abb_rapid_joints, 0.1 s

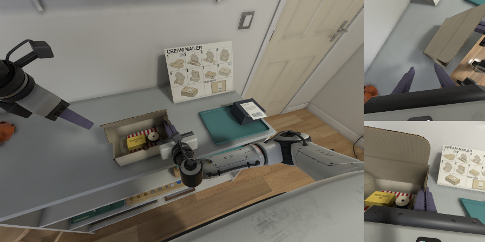R joints 43 32 -89 117 -32 -83 91, 522 -81 104, 97 5 -25, 5 -100 0, 2. L joints 78 46 -59 112 74 -98 13, 508 193 240, 36 -9 -93, -68 -71 -19, 67. Torso joints 375. Base. Head -18 48. Camera 145 -24 542, 64 -21 -74, -31 -95 0
T_ROB_R: MoveAbsJ [43.2,32.3,-89.0,117.1,-31.7,-82.5,91.4], vmax, fine, tool0;
T_ROB_R: g_MoveTo 2.2;
T_ROB_L: MoveAbsJ [77.8,46.2,-59.3,111.7,73.6,-98.3,13.0], vmax, fine, tool0;
T_ROB_L: g_MoveTo 66.6;
Set_torso [374.8];
Set_base [0.0,0.0,0.0];
Set_head [-17.9,48.1];

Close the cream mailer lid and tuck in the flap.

T_ROB_R: MoveAbsJ [43.3,32.3,-88.9,117.0,-31.5,-82.5,91.4], vmax, fine, tool0;
T_ROB_R: g_MoveTo 0.4;
T_ROB_L: MoveAbsJ [81.6,41.4,-60.2,105.4,76.2,-101.6,3.7], vmax, fine, tool0;
T_ROB_L: g_MoveTo 68.6;
